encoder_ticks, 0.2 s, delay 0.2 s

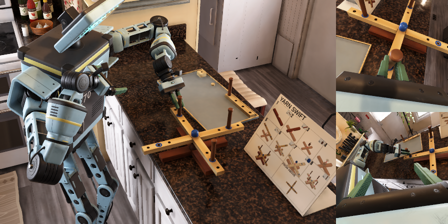R joints 74 50 -16 138 -69 71 34, 281 -115 410, 18 90 -40, 86 -35 -39, 110. L joints 105 66 -106 134 -131 45 49, 438 187 144, 60 -42 -69, -58 -81 -2, 17. Torso joints 509. Base. Camera 982 -1272 1209, -31 75 -58, 92 39 1
2888,2617,1862,3616,1265,2858,2437,110,3247,2798,845,3575,562,2560,2610,17,509,0,0,2048

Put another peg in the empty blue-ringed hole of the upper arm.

2888,2617,1862,3616,1265,2858,2437,110,3246,2798,845,3577,560,2561,2612,33,509,0,0,2048
